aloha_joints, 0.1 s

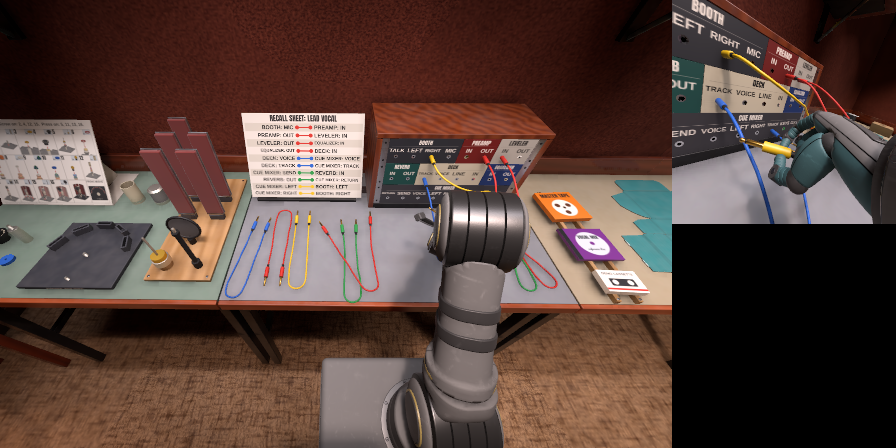R joints -2 29 -19 123 19 -35 35, 555 -167 123, 63 2 -77, 46 -82 35, 2, tips 14 28 90, 17 46 91, 5 38 53. Torso joints 560. Base. Head 0 49. Camera 18 158 710, 66 0 -75, 0 -100 0
[-0.038, 0.503, -0.339, 2.147, 0.333, -0.613, 0.611, 0.02, 0.014, 0.028, 0.090, 0.017, 0.046, 0.091, 0.005, 0.038, 0.053, 0.560, 0.000, 0.000, 0.000, -0.001, 0.851]

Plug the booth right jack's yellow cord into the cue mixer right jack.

[-0.190, 0.778, -0.437, 1.885, 0.957, -0.636, 0.313, 0.00, 0.016, 0.038, 0.085, 0.018, 0.037, 0.085, 0.005, 0.037, 0.053, 0.560, 0.000, 0.000, 0.000, -0.001, 0.851]
